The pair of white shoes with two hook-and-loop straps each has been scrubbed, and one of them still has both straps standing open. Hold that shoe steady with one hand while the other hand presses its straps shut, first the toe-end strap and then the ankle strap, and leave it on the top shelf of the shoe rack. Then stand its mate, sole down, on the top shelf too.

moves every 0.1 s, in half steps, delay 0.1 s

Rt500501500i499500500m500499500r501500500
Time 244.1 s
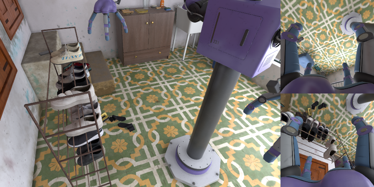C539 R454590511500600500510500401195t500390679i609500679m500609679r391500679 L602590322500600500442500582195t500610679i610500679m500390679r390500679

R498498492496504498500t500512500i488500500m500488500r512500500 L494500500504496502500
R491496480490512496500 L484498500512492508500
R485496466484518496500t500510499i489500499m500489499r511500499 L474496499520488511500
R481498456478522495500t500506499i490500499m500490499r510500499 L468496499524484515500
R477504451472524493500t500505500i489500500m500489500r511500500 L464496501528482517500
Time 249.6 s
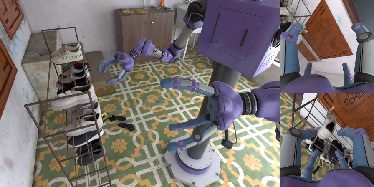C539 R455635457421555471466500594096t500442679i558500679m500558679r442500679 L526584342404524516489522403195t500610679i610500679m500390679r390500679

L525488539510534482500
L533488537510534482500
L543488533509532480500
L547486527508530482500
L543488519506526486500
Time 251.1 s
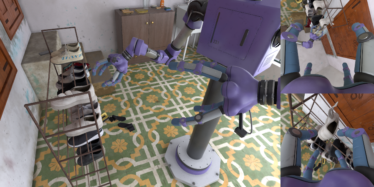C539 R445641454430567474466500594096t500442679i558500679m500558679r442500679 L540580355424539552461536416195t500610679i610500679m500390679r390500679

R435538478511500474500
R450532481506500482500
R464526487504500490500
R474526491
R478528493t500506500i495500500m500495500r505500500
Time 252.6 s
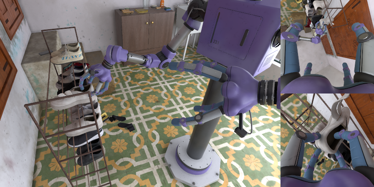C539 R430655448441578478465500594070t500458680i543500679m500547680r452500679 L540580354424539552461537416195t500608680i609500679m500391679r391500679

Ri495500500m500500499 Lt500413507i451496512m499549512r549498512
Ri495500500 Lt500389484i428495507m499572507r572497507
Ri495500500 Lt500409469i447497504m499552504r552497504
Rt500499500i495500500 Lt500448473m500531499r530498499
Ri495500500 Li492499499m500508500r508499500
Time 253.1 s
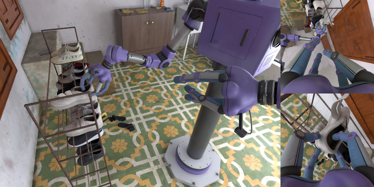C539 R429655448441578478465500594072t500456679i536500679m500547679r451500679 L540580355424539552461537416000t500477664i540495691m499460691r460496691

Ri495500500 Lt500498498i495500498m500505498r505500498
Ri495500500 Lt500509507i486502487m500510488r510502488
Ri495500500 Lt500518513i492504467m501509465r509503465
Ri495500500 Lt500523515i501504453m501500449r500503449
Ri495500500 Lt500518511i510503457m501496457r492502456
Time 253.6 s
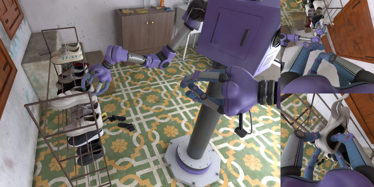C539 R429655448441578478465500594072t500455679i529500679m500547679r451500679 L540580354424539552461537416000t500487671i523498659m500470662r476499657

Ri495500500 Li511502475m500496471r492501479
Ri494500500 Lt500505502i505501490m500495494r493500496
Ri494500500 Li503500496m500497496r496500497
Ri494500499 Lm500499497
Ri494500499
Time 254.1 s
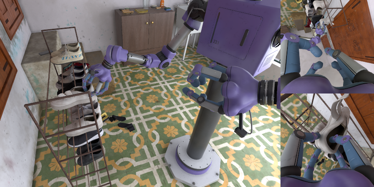C539 R429655448441578478465500594072t500455679i521500679m500547679r451500679 L540580354424539552461537416014t500500678i533500632m500466633r466500633

Ri494500500 Li501500500r500500499
hold
Ri495500500
Ri494500499
hold
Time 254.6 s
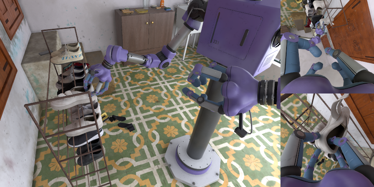C539 R429655448441578478465500594072t500455679i513500679m500547679r451500679 L540580354424539552461537416014t500500678i534500632m500466632r466500632

Ri495500500
Ri495500500
Ri495500500
Rt500506498i492500494m500491497r510500497
Rt500501500i500500499m500499500r502500500
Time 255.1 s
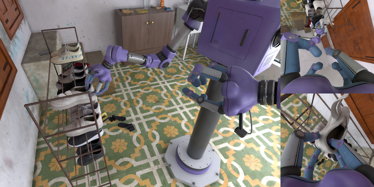C539 R429655448441578478465500594070t500456678i505500678m500546678r453500679 L540580354424539552461537416014t500500678i534500632m500466632r466500632

Rt500499501i500500501m500501501
Rt500508498i491500496m500488497r511500497
Rt500518493i477500484m500475490r525500490
Rt500525489i469500475m500465484r534500484
Ri479500483r525500488
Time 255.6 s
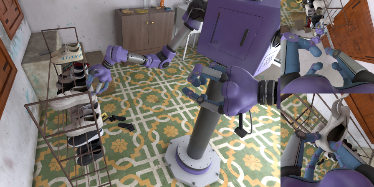C539 R430655448441578478465500594064t500459678i496500672m501542678r463500676 L540580354424539552461537416014t500500678i534500632m500466632r466500632

Rm499468485
Ri481500485
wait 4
R500496500
hold
Ri481499485m498468485
hold
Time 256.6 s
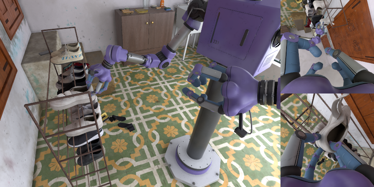C539 R429655448441578479465500594063t500459678i495500672m501542677r463500676 L540580354424539552461537416014t500500678i534500632m500466632r466500632

hold
R508478504
R516454506
R520436499498496504500
R520424491500490508500
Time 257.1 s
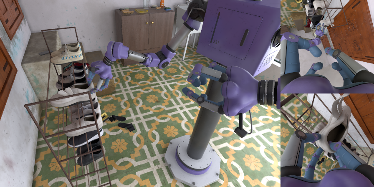C539 R432647449441578478464500593063t500459678i495500672m501542677r463500676 L540580354424539552461537416014t500500678i534500632m500466632r466500632

R522410481502482514500i482499485m498468485r524499488
R523400471503474520500
R523398469503472522500
R521396469501472522500
R523398469501472524500i483499486
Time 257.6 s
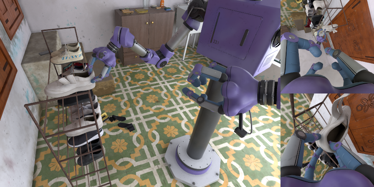C539 R438621441435568466446491584063t500459678i495500672m500542677r463500676 L540580354424539552461537416014t500500678i534500632m500466632r466500632

R525404469503470524500
R529418463505468522500
R533436459504466518500
R539452457504466516500
R541466457506466514500
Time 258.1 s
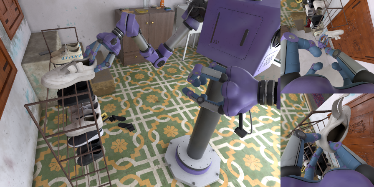C539 R446601431437559450427475564063t500459678i495500672m500542677r463500676 L540580355424539552461537416014t500500678i534500632m500466632r466500632

R541474453506464512500
R539480451506464512500
R539484453506464512500
R541486453506464512500
R541486455504464514500i484498487m497469485r525500488
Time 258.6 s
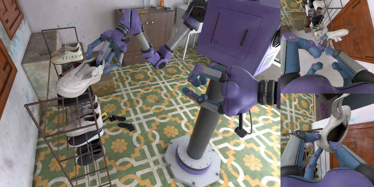C539 R458596418449557435414463534063t500459678i495500672m500542677r463500676 L540580354424539552461537416014t500500678i534500632m500466632r466500632

R541486455504464514500
R541486455504464514500
R539486457504466514500
R539486457504466514500
R539484457502464514500
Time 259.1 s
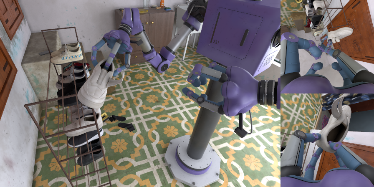C539 R469592406465555424414450504063t500459678i495500672m500542677r463500676 L540580355424539552461537416014t500500678i534500632m500466632r466500632

R539486457502464514500
R539488461502466516500
R539488461500468516500
R535490463500470514500
R527492471500476510500
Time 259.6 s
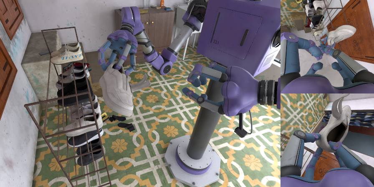C539 R480589394482554418425438477063t500459678i495500672m500542677r463500676 L540580355424539552461537416014t500500678i534500632m500466632r466500632

R519494479500482508500
R510496490498490504500t500523489i485498488
hold
hold
hold
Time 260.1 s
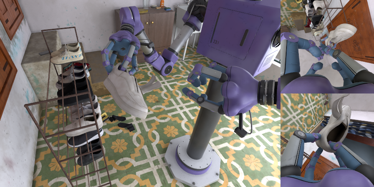C539 R482588392487553416430436470063t500459678i495500672m500542677r464500676 L540580354424539552461537416014t500500678i534500632m500466632r466500632

R500500500
R500502500
hold
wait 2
L488510510
L475524523502502502500
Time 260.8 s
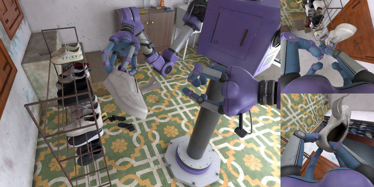C539 R482589392487553416429436470063t500459678i495500672m500542677r464500676 L540580355424539552461536416014t500500678i534500632m500466632r466500632

L459538537504502502500
Ri486498489r525499487 L451546545506504500500
L445544549506504500500
L445534545
L453500527
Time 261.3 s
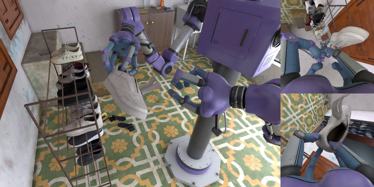C539 R482589392487553416429436470063t500459678i495500672m500542677r464500676 L528590365425535556458540419015t500500678i534500632m500466632r466500632

L462464509500500500500
R500500500 L470444491
L472438483t500499500
L461444477
L449458475
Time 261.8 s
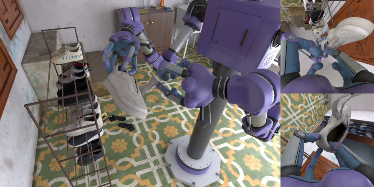C539 R482589392487553416429436470063t500459678i495500672m500542677r464500676 L518579365425535556457540419014t500500679i534500632m500466632r466500632

L439474476
L437488478t500501500
L446502481
L456512485
Ri487498490m496469485 L468520491
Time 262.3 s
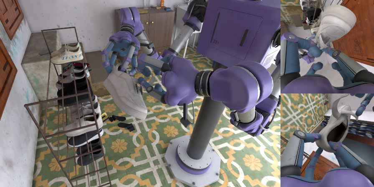C539 R482589392487553416429436470063t500459678i495500672m500542677r464500676 L503575360426536557457540419014t500500678i534500632m500466632r466500632

L480524493
L492516496t500499500
L504502500
L522482503t500501501
L540472507
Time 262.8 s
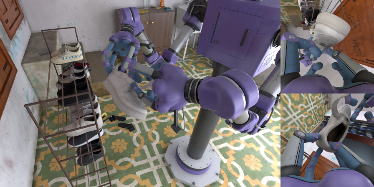C539 R482589392487553417429436470063t500459678i495500672m500542677r464500676 L500578358425535556458540419013t500499678i534500632m500466632r466500632

L556490513
L566522518
L573546522
R500498500498500500500 L573558526
L563558530
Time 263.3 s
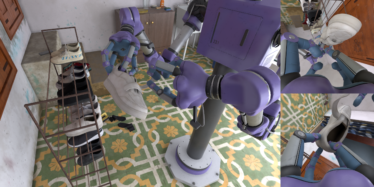C539 R482589392487553416429436470063t500459678i495500672m500542677r464500676 L516581363425535555458540418014t500500679i534500632m500466632r466500632

L547552535
L519538544
L493524550
Ri488497491m496469486r526499486 L481514549
L481508541
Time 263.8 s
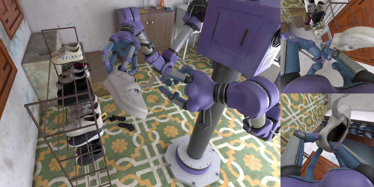C539 R482589392487553416430436470063t500459678i495500672m500542677r464500676 L523592374425535556458540419014t500500679i534500632m500466632r466500632

L489504522
hold
L500500500
hold
L498498500
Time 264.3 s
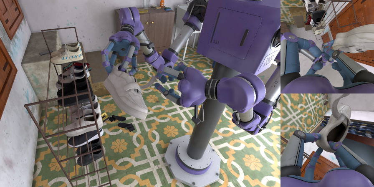C539 R482589392487553416430435470063t500459678i495500672m500542677r464500676 L521593378425535556458540419014t500500679i534500632m500466632r466500632

R502500500 L492486496
L486470494
L482454494
L480442493
L472440489
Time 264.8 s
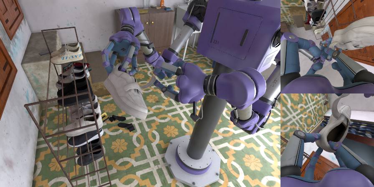C539 R482589392487553416430435470063t500459678i495500672m500542677r464499676 L517585377425535556458540419014t500500678i534500632m500466632r466500632

L464446485
L453458481
L447470477
L443486475
R500498500 L445498475
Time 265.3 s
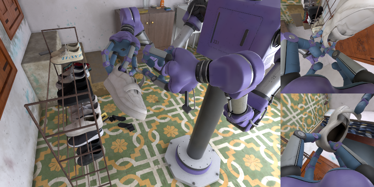C539 R482589392486553416430435470063t500459678i495499672m500542677r464499676 L506574372426536557457540419014t500499678i534500632m500466632r466500632

L453508479
L466514483
L476520489
L484522490
L492514496
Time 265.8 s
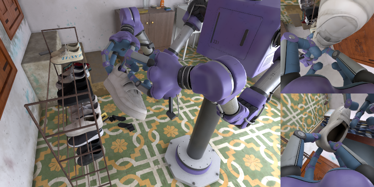C539 R482589392486553416430436470063t500459678i495499672m500542677r464499676 L496577367426535557457540419012t500498678i534500632m500466632r466500632

L502502500t500504502
L516482508
L530466509t500505503
Ri489497492r526500486 L546462495
L555470479t500499500
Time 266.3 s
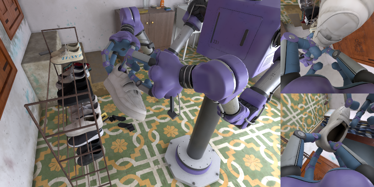C539 R482589392487553416430435470063t500459678i495499672m500542677r464499676 L500573368425535556458540419016t500501680i534500632m500466632r466500632

L551482473
L537490477
L518496488
hold
hold
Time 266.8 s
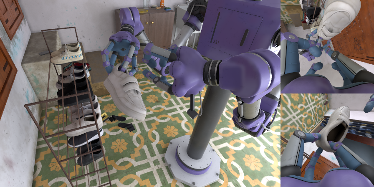C539 R482589392487553416430436470063t500459678i496499673m500542677r464499676 L509569363425535556458540419014t500500679i534500632m500466632r466500632

R492500510498508496500 L516506490500498502500
R484502518496516492500 L533514477
R477506529496524488500 L551520471500496502500
R467508537496530484500 L559522468498496500500
R465510541496532484500 L569524470498496500500
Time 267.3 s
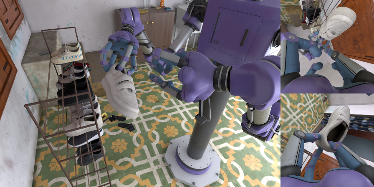C539 R478590396479553418422440481063t500459678i496499673m500542677r464499676 L517572358423535554459539417014t500500679i534500632m500466632r466500632

R463510543496534484500 L571524478498498500500
R463510543494536484500 L572524488496500498500
R463510545494536484500 L568522494
R463512545494534486500 L558518501498502498500
R463510543492534486500t500524489m498470486r526501486 L544514505498504498500
